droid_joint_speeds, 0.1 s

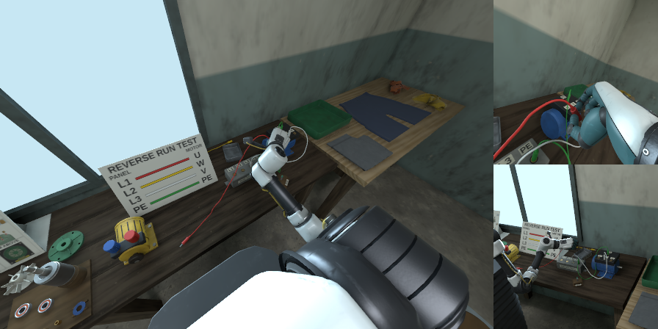R joints -1 23 113 -34 -67 78, 467 -438 1038, 54 -27 -80, 36 -79 50, 2, tips 19 35 106, 18 58 107, 7 45 63, -10 43 55, -22 42 51. Torso joints 427. Base. Head -33 49. Camera 58 -46 1526, 55 -35 -76, -54 -84 0

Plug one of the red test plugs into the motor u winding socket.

[0.26, 0.10, -0.29, -0.05, -0.02, 0.71, 1.00, 0.000, 0.000, 0.000, 0.000, 0.000, 0.000, 0.000, 0.000, 0.000, 0.000, 0.000, 0.000, 0.000, 0.000, 0.000, 0.000, 0.000, 0.000, 0.00, 0.00, 0.00]
